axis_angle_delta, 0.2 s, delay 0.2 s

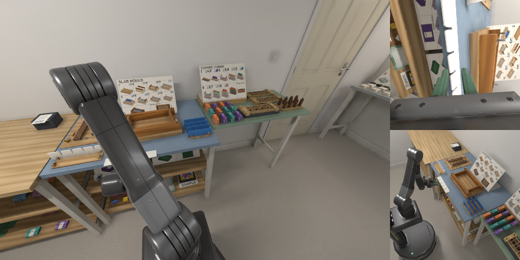R 470 190 891, 87 -1 -49, 49 0 87, 24. Base. Camera -86 -22 1490, 76 -20 -62, -26 -97 0

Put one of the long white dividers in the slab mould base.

position: 0.1 0.0 -2.4; rotation: 0.01 -1.00 0.00 17.4
base: 0.0 0.0 0.0
